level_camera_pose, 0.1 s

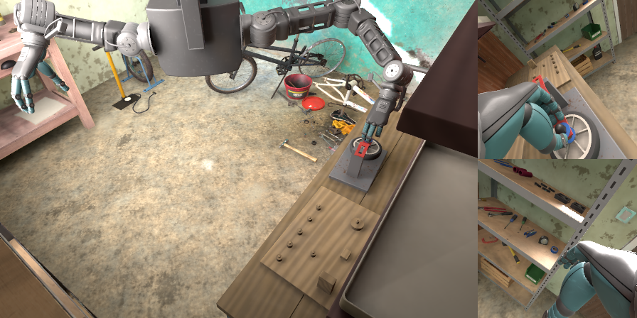R -562 479 757, 12 99 -8, -49 -1 -87, 96, tips 15 -12 123, 21 106 124, 4 106 125, -13 107 122. L 419 766 868, -1 100 1, 55 -1 84, 23, tips 15 -28 124, 24 -66 125, 7 -66 125, -10 -40 65. Base. Camera 882, -4 70 71, 100 6 0
R360620439512599492451499413096t500500500i500500500m500500500r500500500 L605692467499600501555499584023t500500500i500500500m500500500r500500500 B500500500

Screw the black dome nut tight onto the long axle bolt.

L604691467499600501523500597023t500499500r500499500
